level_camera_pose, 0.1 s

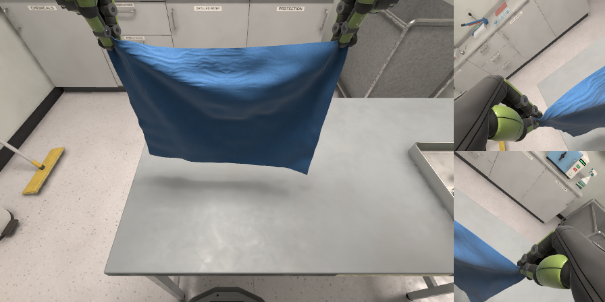R 177 142 338, -1 100 1, 0 -1 100, 0, tips 18 48 124, 25 54 127, 6 45 123, -10 43 56, -22 42 51. L -178 145 340, 0 100 1, -1 1 -100, 0, tips 16 -43 124, 25 -48 125, 6 -45 125, -10 -43 56, -22 -42 51. Base. Head 0 50. Camera 1334, 0 77 64, 100 0 0
R544535335499600501500499600000t500500500i500500500m500500500r500500500l500500500 L456536335500600501499501400000t500500500i500500500m500500500r500500500l500500500 B500500500 E500500

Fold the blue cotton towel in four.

R544535334499600501500499600000t501528486i494480491m500492494r499500500 L455536335500600501499501400001t503471485i493515493m498512491r499501500l500500501 B485480500
